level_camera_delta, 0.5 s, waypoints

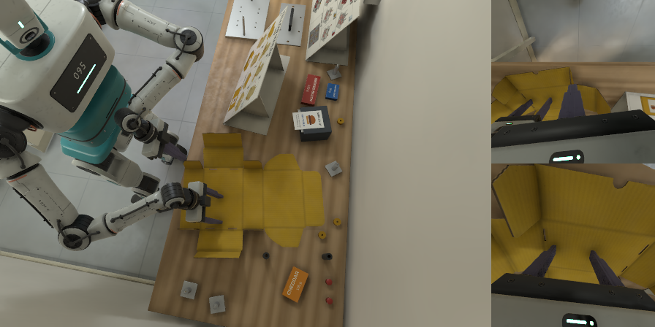R -137 1016 183, 41 91 0, 0 0 100, 85. L -272 937 364, 40 91 -11, 5 10 99, 0. Base. Camera 1815, -3 94 34, 100 4 0

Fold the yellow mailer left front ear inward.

R497515501500500502501 L487535493498501498501
